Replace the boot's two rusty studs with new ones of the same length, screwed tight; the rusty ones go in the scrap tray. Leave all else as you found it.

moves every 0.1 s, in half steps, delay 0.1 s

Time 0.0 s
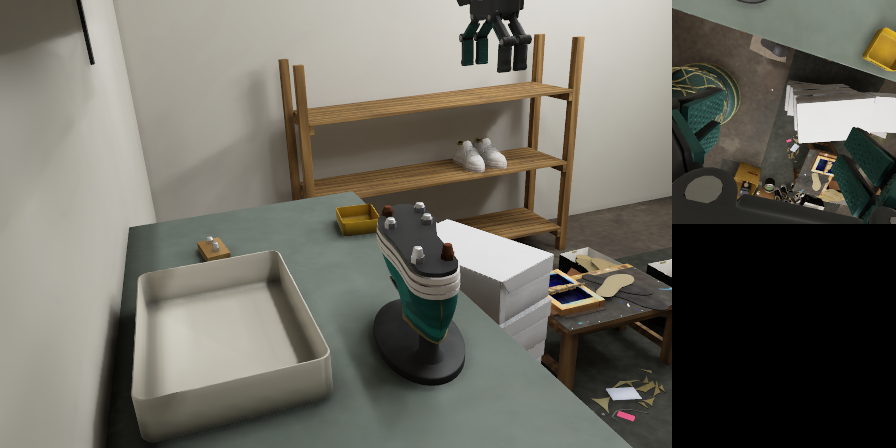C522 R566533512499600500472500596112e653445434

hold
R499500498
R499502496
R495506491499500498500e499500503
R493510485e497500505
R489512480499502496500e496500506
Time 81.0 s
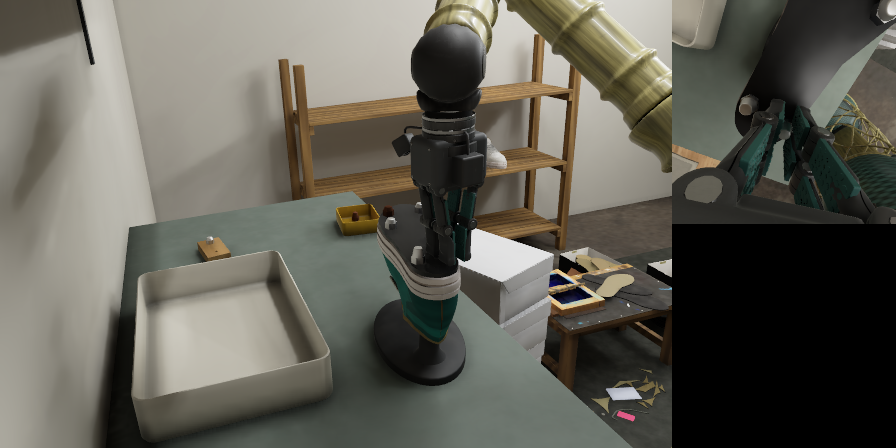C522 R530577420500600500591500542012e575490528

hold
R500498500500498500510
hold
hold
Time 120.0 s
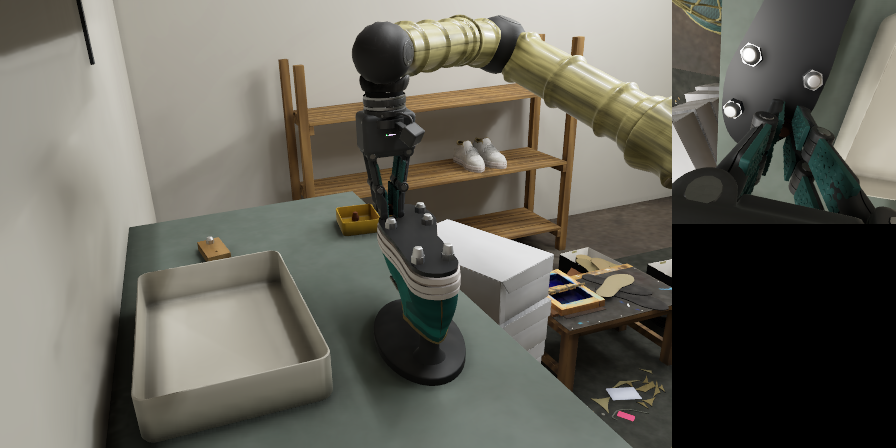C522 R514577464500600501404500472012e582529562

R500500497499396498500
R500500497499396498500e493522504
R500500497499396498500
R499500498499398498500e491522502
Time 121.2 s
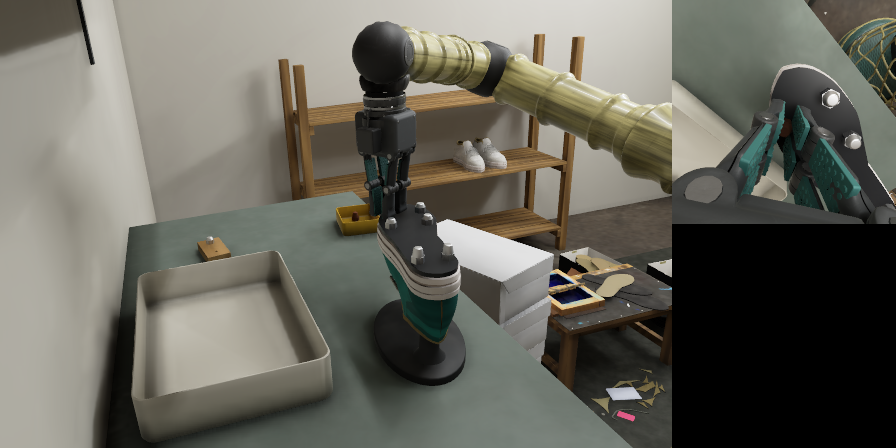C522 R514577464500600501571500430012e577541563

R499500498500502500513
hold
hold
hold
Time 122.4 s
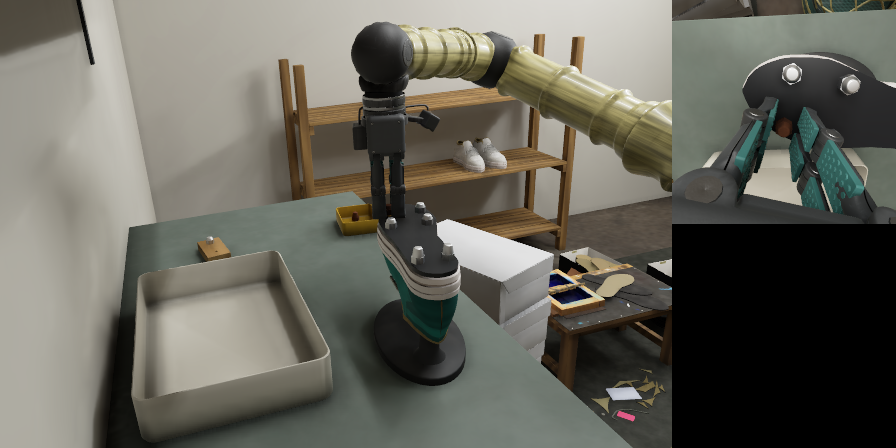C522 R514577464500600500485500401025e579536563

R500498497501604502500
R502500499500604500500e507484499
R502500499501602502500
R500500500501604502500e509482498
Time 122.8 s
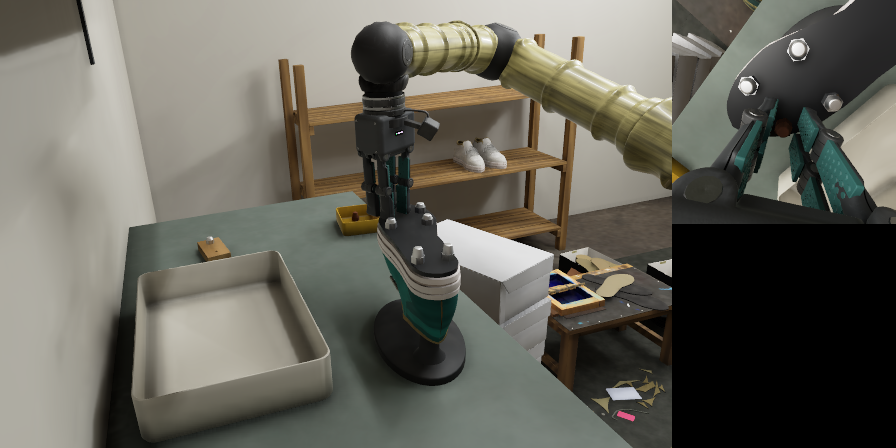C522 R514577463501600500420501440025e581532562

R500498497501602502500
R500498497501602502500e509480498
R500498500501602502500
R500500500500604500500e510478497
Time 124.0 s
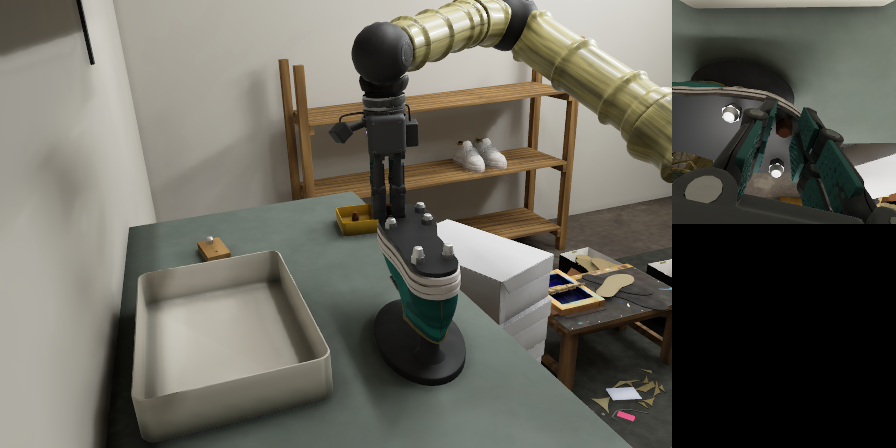C522 R514577464500600500511500599025e587517559

R500498497500604500500e511474491
R499498498501606502500
R500500500501602502500e512472490
R502498499501592502500
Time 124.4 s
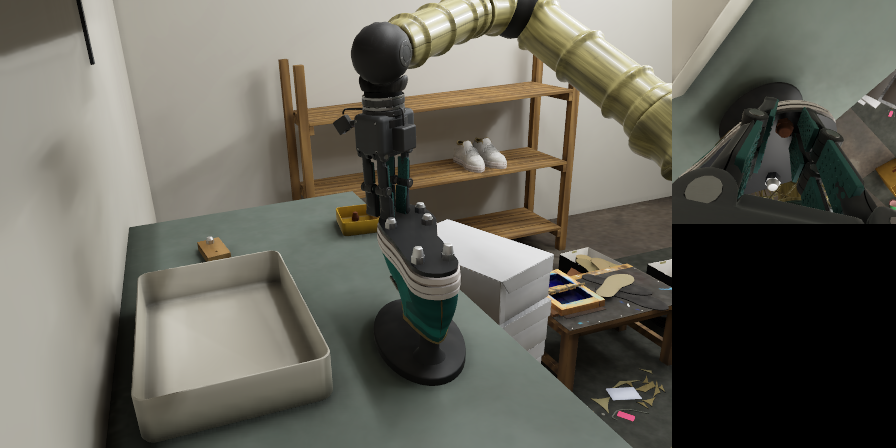C522 R514577464500600500579500562025e589511556

R502500499500566500485e508482494
R500500500500532500500
hold
hold
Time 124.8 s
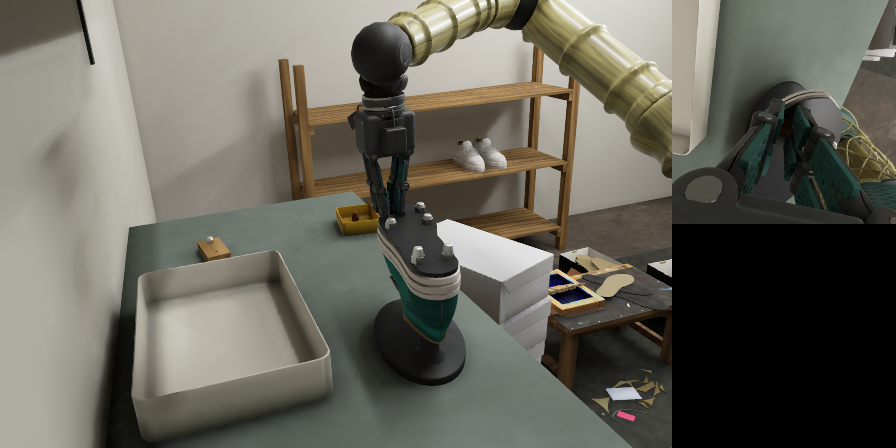C522 R514577464501600500596499526012e591507555

R500498497500478500500
R500498497500440500497e494518508
R500498497500410500500
R502498499499398498500e487534513
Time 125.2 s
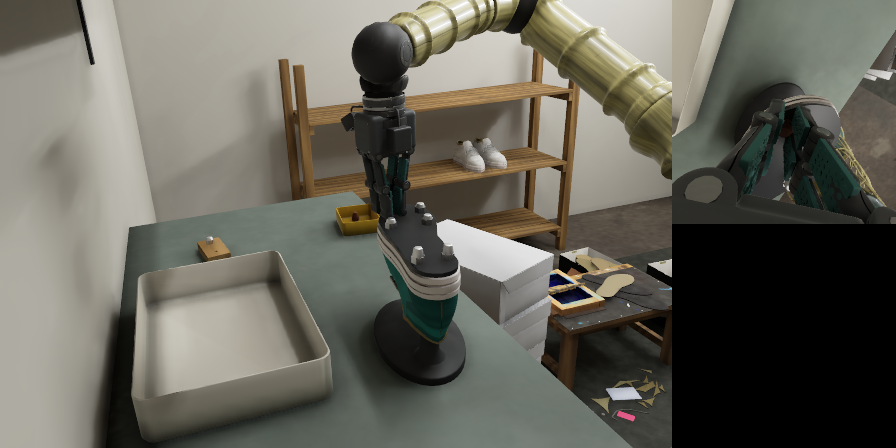C522 R514577464500600500585500553012e590509556

R500498500499394498500
R502498499499392498500e487532513
R500498497500392500500
R500500497499396498500e488530510
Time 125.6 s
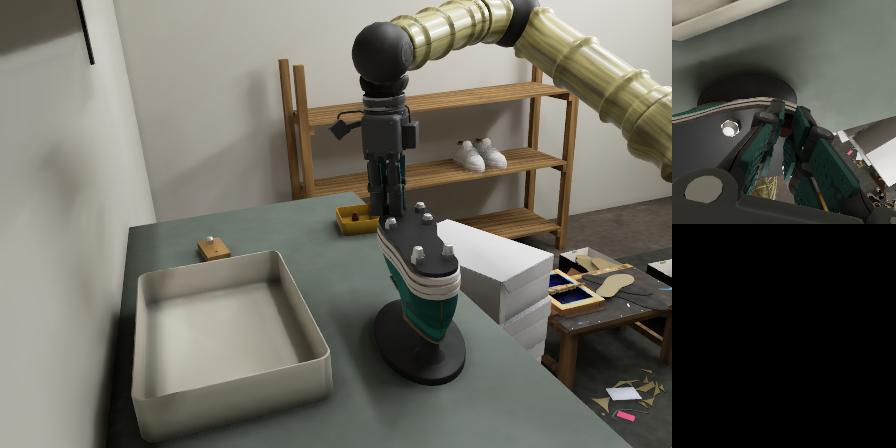C522 R514577464500600500521500598012e587515558

R499500498499396498500
R499500498499398498500e491526508
R500500497499396498500
R500500497499398498500e489526506
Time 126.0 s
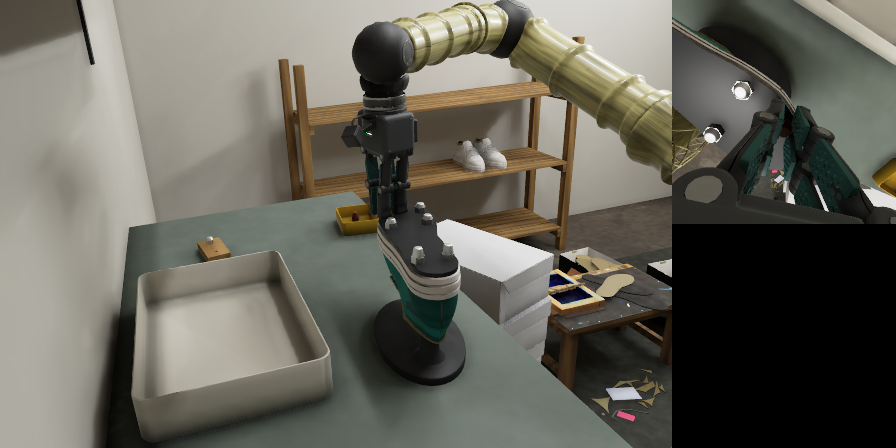C522 R514577464500600500446500584012e585521560

R502500499499398498500
R502500499499396498500e489526506
R500500497499396498500
R500500497499396498500e490524503
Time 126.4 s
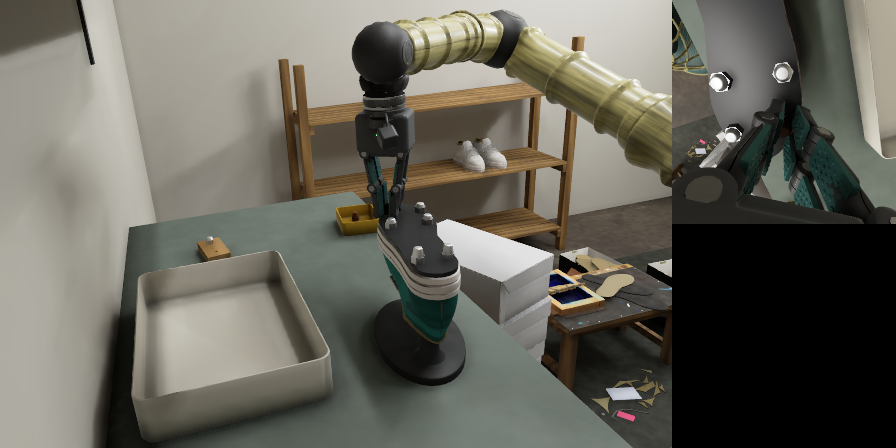C522 R514577464500600500403500523012e583526561

R500500497499398498500
R500500497499398498500e491524505
R500500497499398498500
R500500497499396498500e490524503
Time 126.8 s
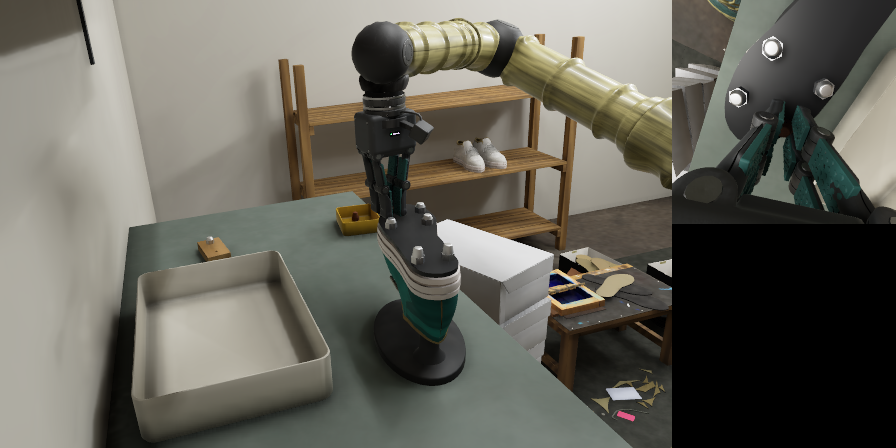C522 R514577464500600500414500448012e581531562

R500498497500396500500
R500498497499396498500e493520504
R500496497499412498500
R499494498500452500500
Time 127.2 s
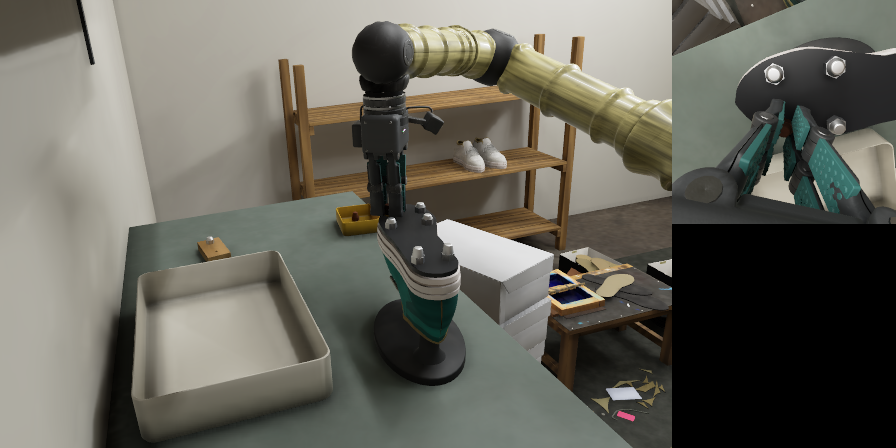C522 R514576464500600500475500403012e580535563

R500494500500486500500
hold
R502500499
hold
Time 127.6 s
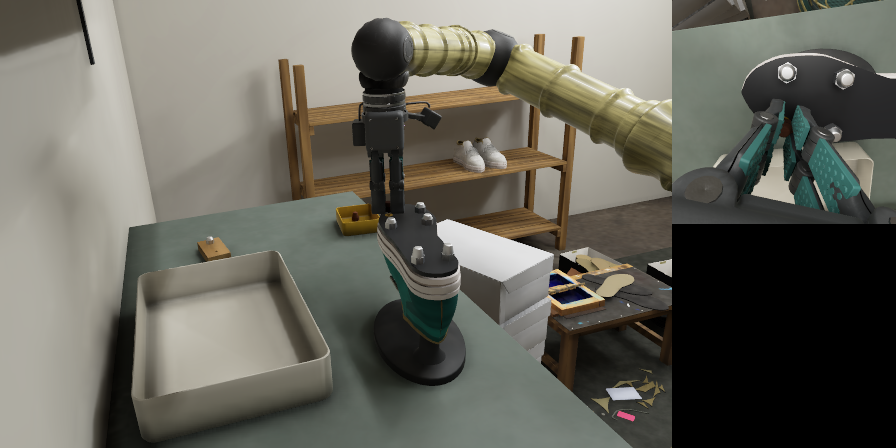C522 R514575464500600500488500401012e579535563

R500500497500500500500
hold
R500498500
R500482500
R500462503e500492497
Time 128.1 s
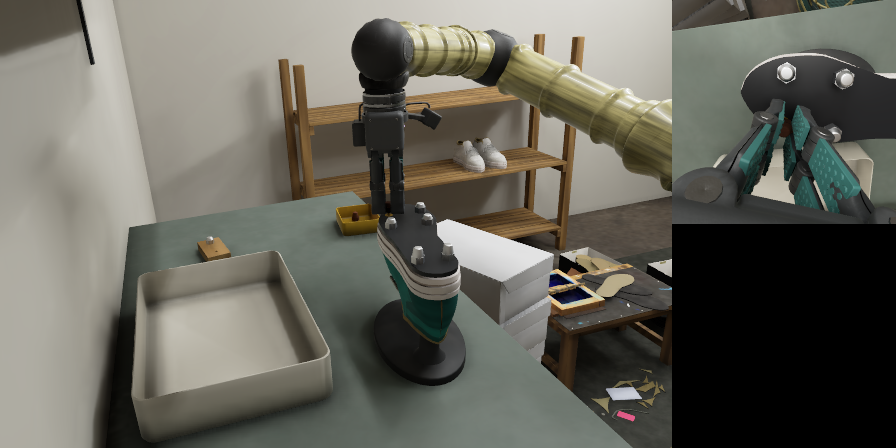C522 R514575464500600500487500401012e579535563

R497446518
R495440541
R492452572500504500500
R489476600500510500500e552524538
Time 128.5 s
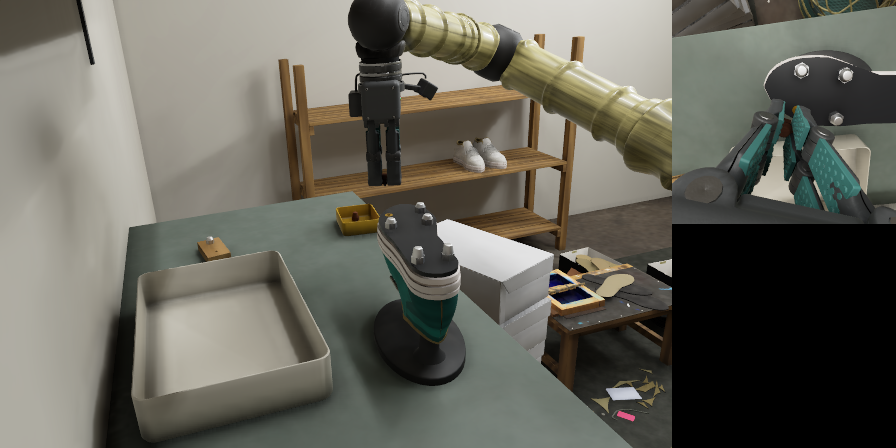C522 R514564470500600500487500401012e582533563

R486508612500522500500
R485538611502536499500
R485550608503544500500
R487554604501544502500e554546534
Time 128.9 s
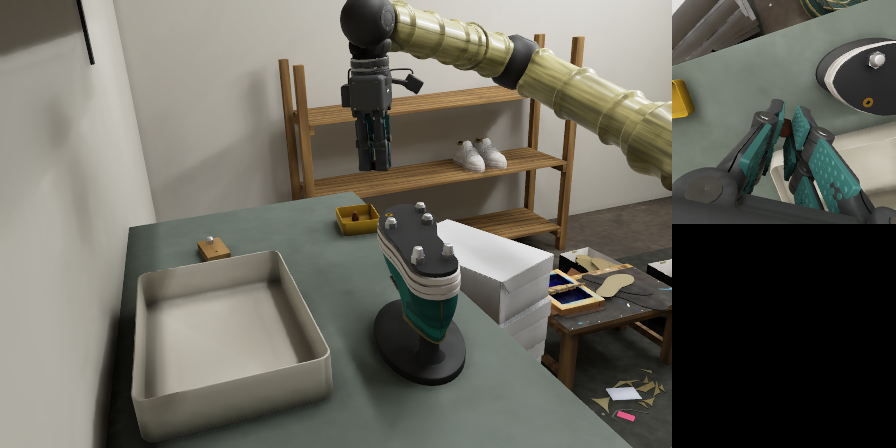C522 R511567494501600499467500405012e594539572

R488554605501544502500e555546532
R485558608503544500500e547542526
R486554605503544500500
R486554602501546502500
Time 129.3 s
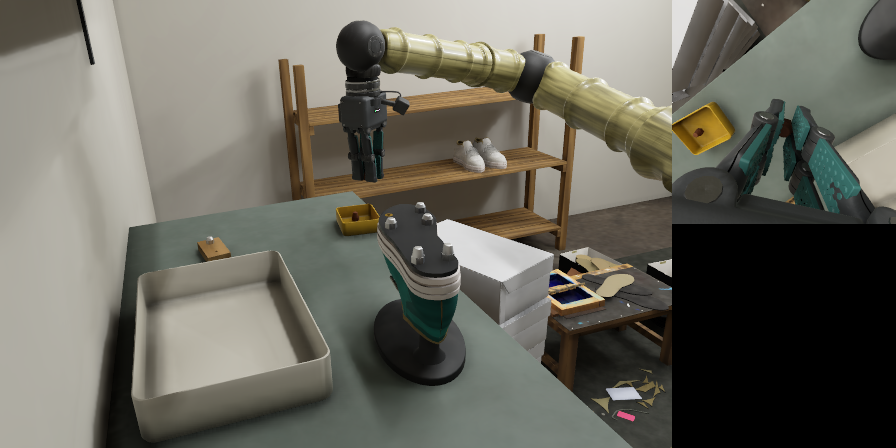C522 R508579517501600500439500421012e606549578

R487554604501546502500
R487556607503546500500
R486556605503544500500
R486554602501544502500e526528510
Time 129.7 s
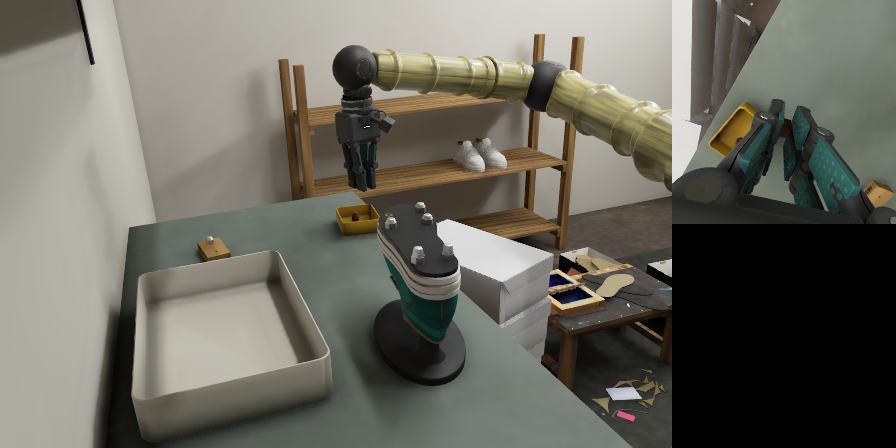C522 R506592541501600500415500447012e615555582

R488550593501544502500e522524508
R488550577501544502500e515520506
R491544549503536500500
R496542524503526500500
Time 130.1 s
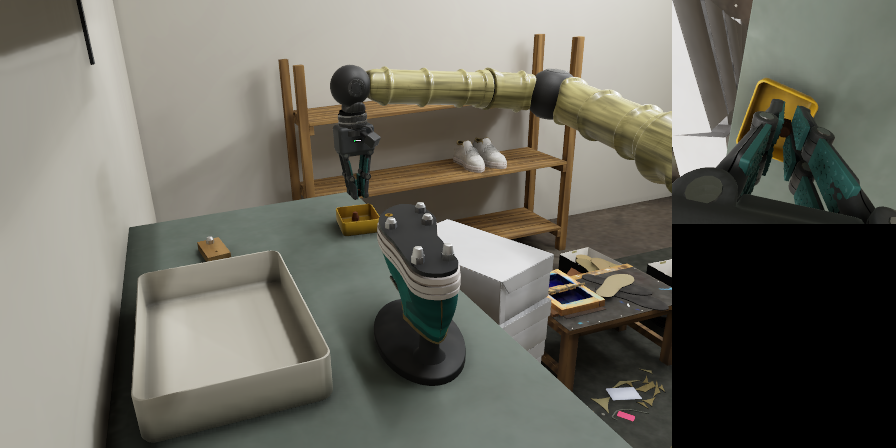C522 R504603560501600499403500477012e620560583

R497524505501514502500
R500508497501506502500
hold
hold
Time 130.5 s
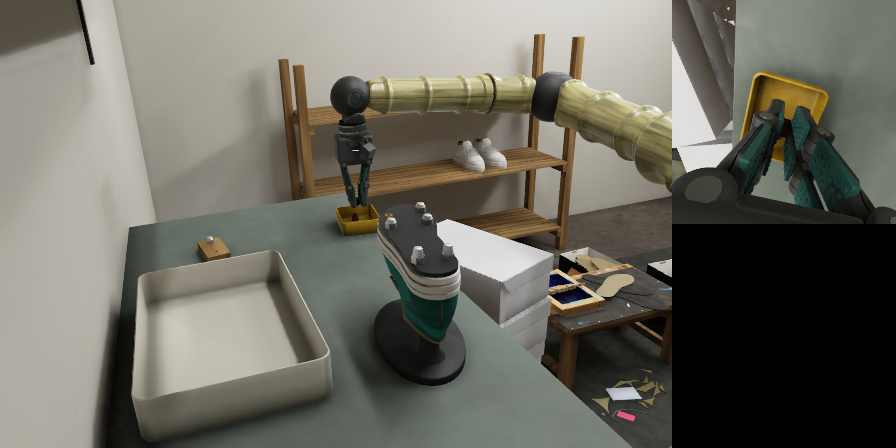C522 R504608563500600500401500486012e621561584

hold
hold
R502516496
R505532493
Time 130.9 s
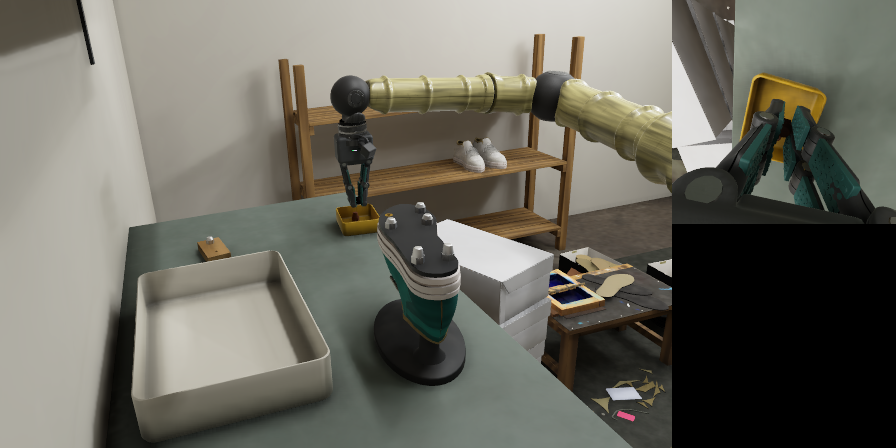C522 R504607562500600500401500486012e621561584

R505540493
R503538495
R503534495
R502528496
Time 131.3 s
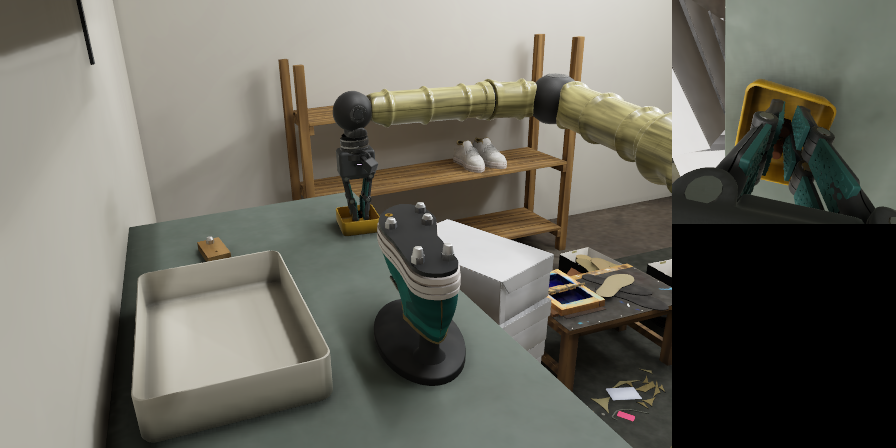C522 R504616561500600500401500486012e622563584

R500520497
R499512498500498500509
R500506500
R502502499500500500500
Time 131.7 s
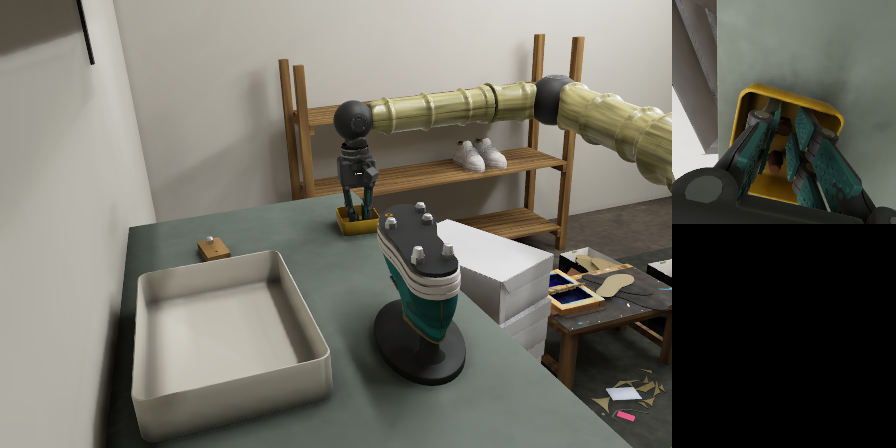C522 R504621561500600500401500485021e622564584

hold
hold
R499498498
hold
hold
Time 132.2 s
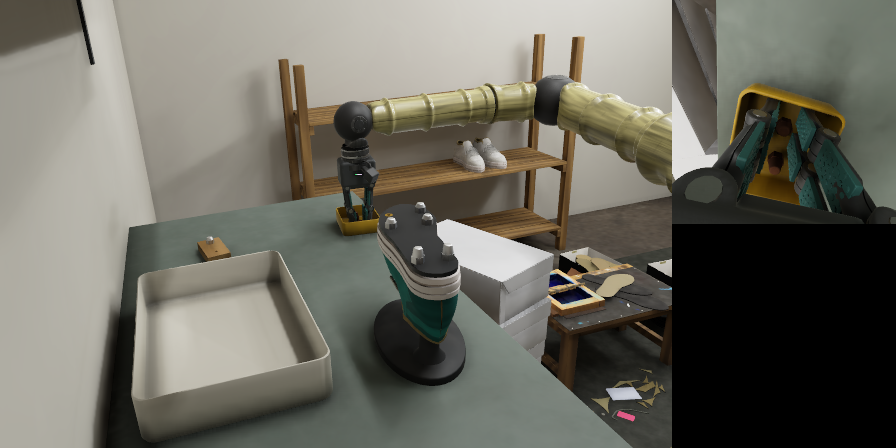C522 R504621561500600500401500485021e622564584

hold
R500476497
R496454498
R476442493500498500500
R452444485500494500515
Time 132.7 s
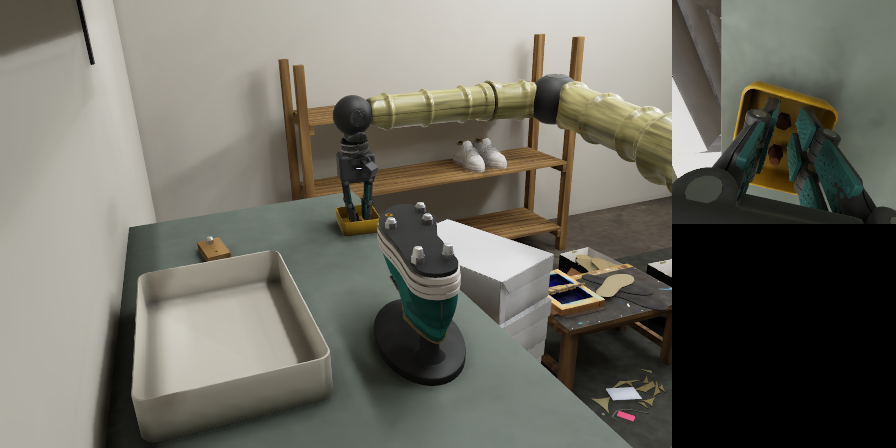C522 R504616561500600500401500485021e622563584

R416460476502492499500e414472475
R391482471502490499500e394478466
R376494470500488500500
R378496471501488502500
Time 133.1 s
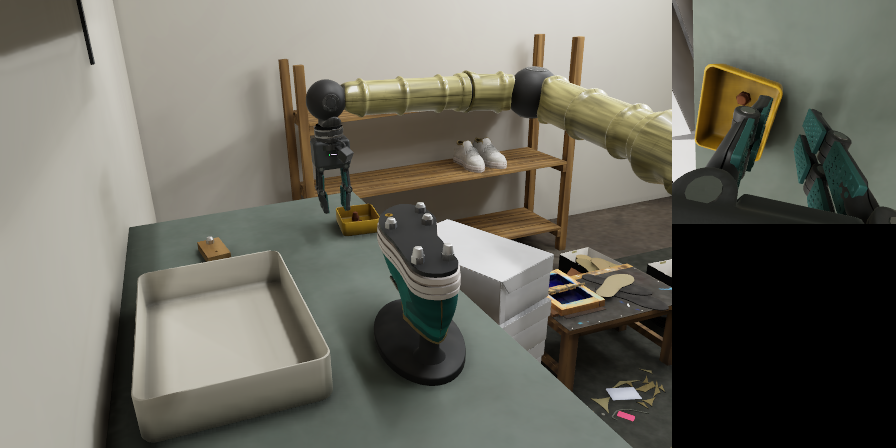C522 R487608557501600500402501480036e605557579

R381496472501490502500e385482442
R378498471501490502500e384490435
R375500468501490502500e385492427
R378498469501490502500e388492418
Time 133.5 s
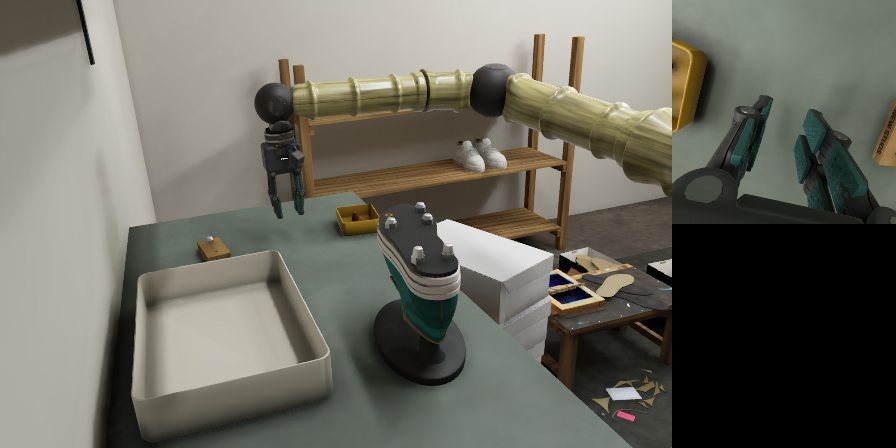C522 R461607552501600500404501472036e579553567

R379496470503488503500e386500410
R381498472501488504500e394506403
R396502474500490503500e404508403
R415504479501490502500e421510407
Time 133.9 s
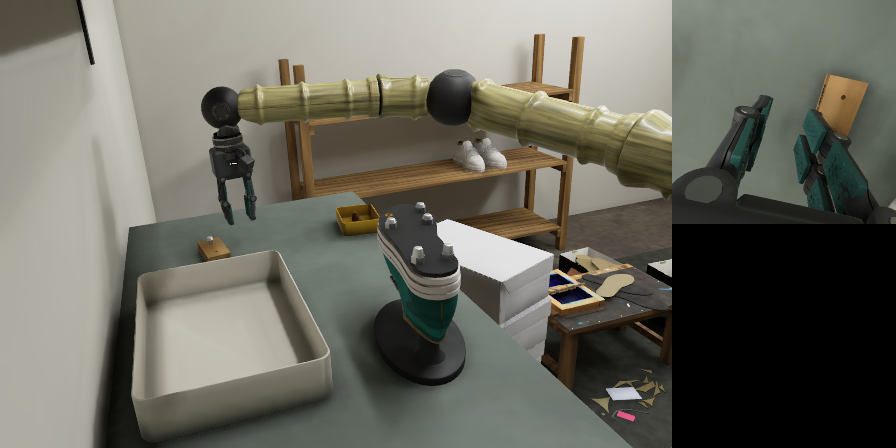C522 R434606546501600499407501464036e554553548

R442510486503490503500e441514432
R465516492
R486512499
R496504501501498502500
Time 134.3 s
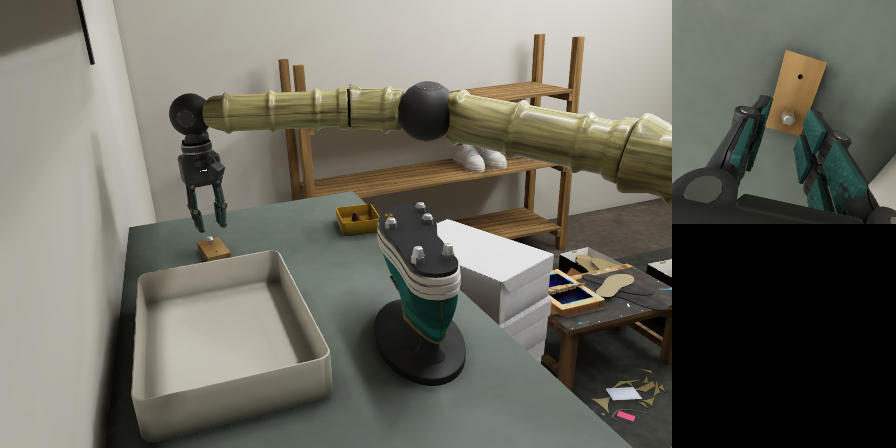C522 R421608543501600499409500458036e540556532

hold
hold
R499508498500500500489
R497516500
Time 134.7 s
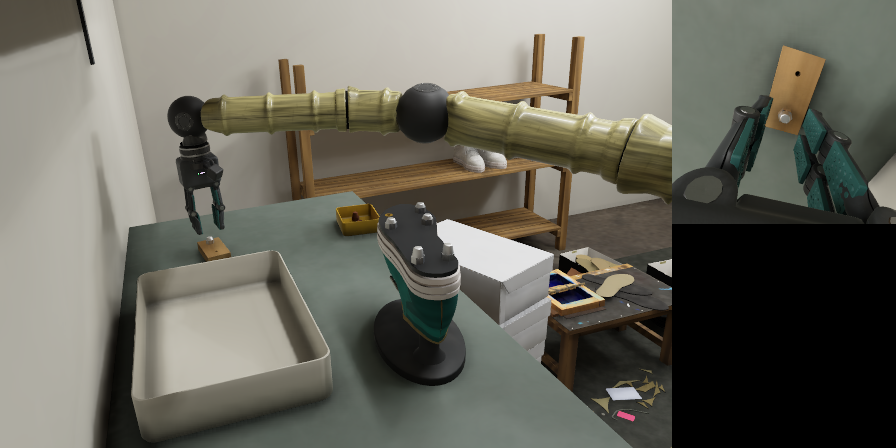C522 R420609543500600500410500457036e539556531

R499522498
R500524497
R502522499
R500518500
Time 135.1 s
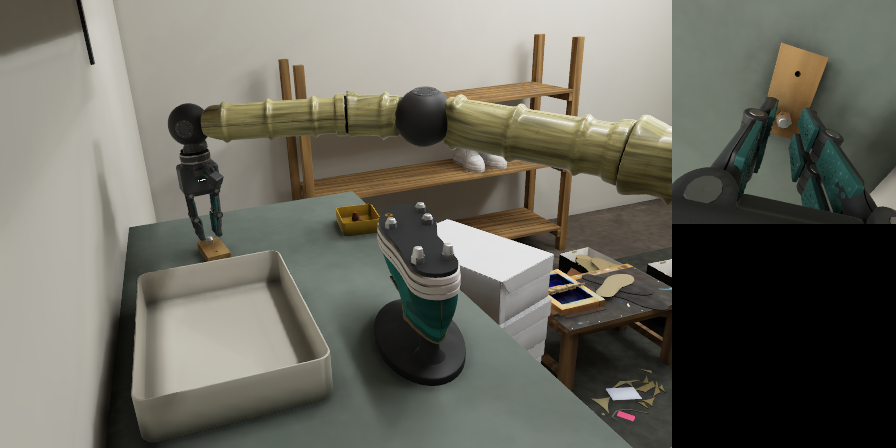C522 R420614543500600500410500457025e539558531

R500512500
R502506499
R502502499
hold
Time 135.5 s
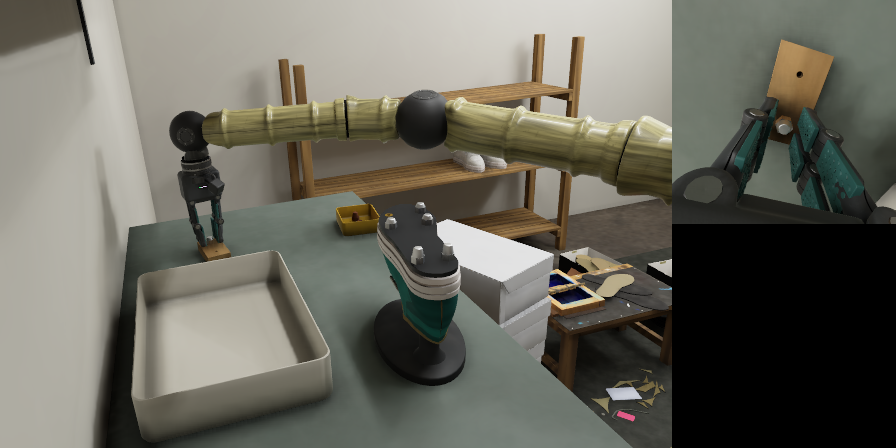C522 R420617543500600500410500457025e539559532

R499500498501500502485
hold
R502498499
hold
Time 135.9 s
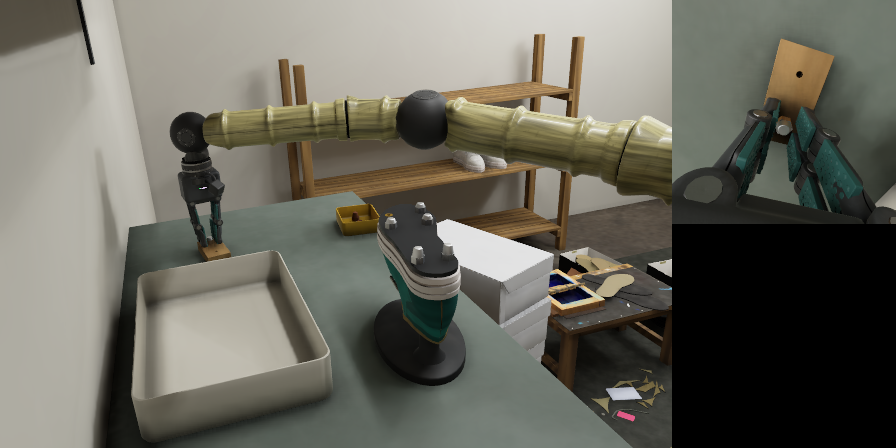C522 R419617543500600500410500457012e539559532

hold
hold
R502486499
R502474499
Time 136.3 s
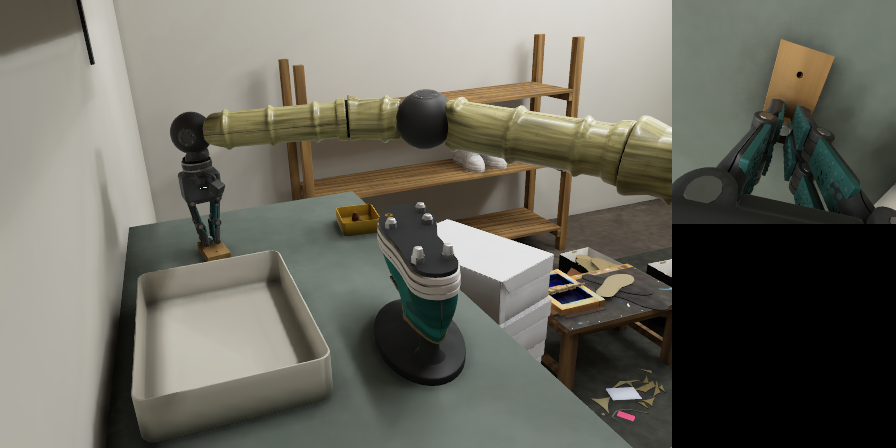C522 R420617543500600500410500457012e540559532

R505462496
R508458491e505484506
R522456482500496500500e518482524
R534456472500490500500
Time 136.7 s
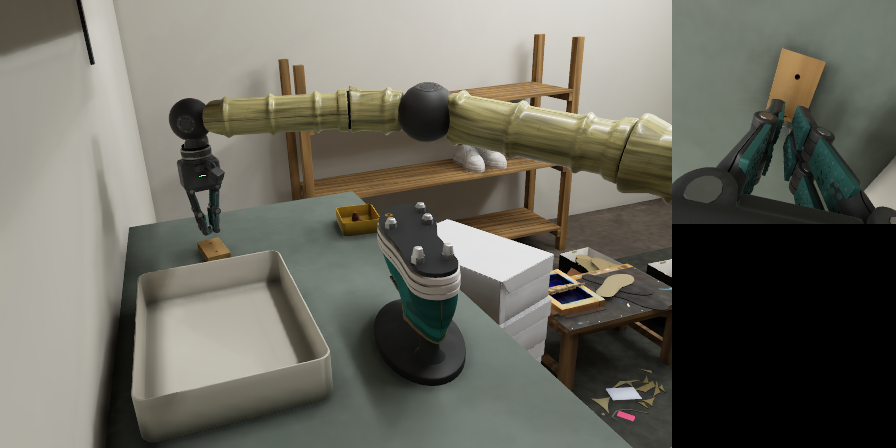C522 R421609542500600500410500457012e541556533

R549458459500486500500
R560462450499484498500
R569462443499484498500e553480555
R577460439499484498500e555482554
